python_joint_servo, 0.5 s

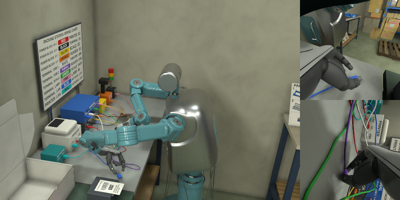R joints 115 -2 -109 119 41 -108 66, 487 -10 13, 48 -60 -64, 79 62 1, 3, tips 15 34 124, 16 60 126, 7 44 65. L joints 134 55 -138 94 -50 115 87, 361 418 42, -48 52 -71, 74 68 0, 17, tips 15 -24 125, 15 -69 125, 7 -43 74. Torso joints 141. Base. Camera -2 1637 974, 16 -90 -40, -98 -19 4
right.servo_j([2.006, -0.030, -1.903, 2.084, 0.720, -1.889, 1.145])
right.gripper.move(0.003)
right.move_thumb(0.015, 0.034, 0.124)
right.move_index(0.016, 0.060, 0.126)
right.move_middle(0.007, 0.044, 0.065)
left.servo_j([2.339, 0.967, -2.405, 1.639, -0.872, 2.000, 1.521])
left.gripper.move(0.017)
left.move_thumb(0.015, -0.024, 0.125)
left.move_index(0.015, -0.069, 0.125)
left.move_middle(0.007, -0.043, 0.074)
torso.move(0.141)
base.move(0.000, 0.000, 0.000)

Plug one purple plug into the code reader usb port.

right.servo_j([2.075, -0.019, -1.857, 2.102, 0.795, -1.881, 1.130])
right.gripper.move(0.000)
right.move_thumb(0.016, 0.040, 0.123)
right.move_index(0.017, 0.051, 0.123)
right.move_middle(0.007, 0.045, 0.063)
left.servo_j([2.335, 0.965, -2.405, 1.636, -0.872, 1.999, 1.519])
